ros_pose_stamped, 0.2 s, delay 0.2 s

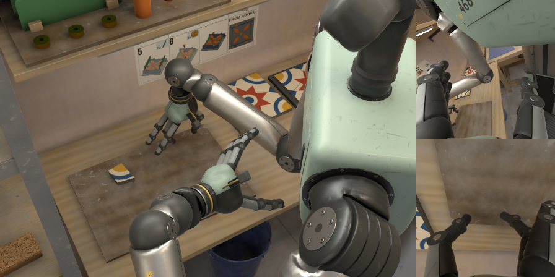R 435 -368 72, -1 -1 -100, 73 69 -1, 54, tips 0 -37 145, 23 99 132, 0 35 146, -23 102 130. L 203 -26 371, -63 -74 -25, -53 64 -56, 126, tips 0 76 145, 23 -74 147, 0 -74 147, -23 -74 147. Camera 207 641 1190, 10 -66 -74, -99 -16 0
right_pose: {position: {x: 0.4353, y: -0.3678, z: 0.0717}, orientation: {x: -0.395, y: -0.919, z: 0.005, w: 0.005}}
right_gripper: {position: 0.0540}
right_thumb: {thumb_x: 0.0000, thumb_y: -0.0367, thumb_z: 0.1448}
right_index: {index_x: 0.0230, index_y: 0.0994, index_z: 0.1320}
right_middle: {middle_x: 0.0000, middle_y: 0.0350, middle_z: 0.1463}
right_ring: {ring_x: -0.0230, ring_y: 0.1020, ring_z: 0.1296}
left_pose: {position: {x: 0.2032, y: -0.0261, z: 0.3707}, orientation: {x: 0.100, y: -0.784, z: 0.413, w: 0.452}}
left_gripper: {position: 0.1261}
left_thumb: {thumb_x: 0.0000, thumb_y: 0.0757, thumb_z: 0.1449}
left_index: {index_x: 0.0230, index_y: -0.0741, index_z: 0.1465}
left_middle: {middle_x: 0.0000, middle_y: -0.0741, middle_z: 0.1465}
left_ring: {ring_x: -0.0230, ring_y: -0.0741, ring_z: 0.1465}

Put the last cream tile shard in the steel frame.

right_pose: {position: {x: 0.5196, y: -0.2958, z: 0.0699}, orientation: {x: -0.383, y: -0.924, z: 0.008, w: 0.003}}
right_gripper: {position: 0.0546}
right_thumb: {thumb_x: 0.0000, thumb_y: -0.0366, thumb_z: 0.1448}
right_index: {index_x: 0.0230, index_y: 0.1028, index_z: 0.1287}
right_middle: {middle_x: 0.0000, middle_y: 0.0353, middle_z: 0.1463}
right_ring: {ring_x: -0.0230, ring_y: 0.1022, ring_z: 0.1294}
left_pose: {position: {x: 0.2034, y: -0.0261, z: 0.3707}, orientation: {x: 0.099, y: -0.784, z: 0.413, w: 0.453}}
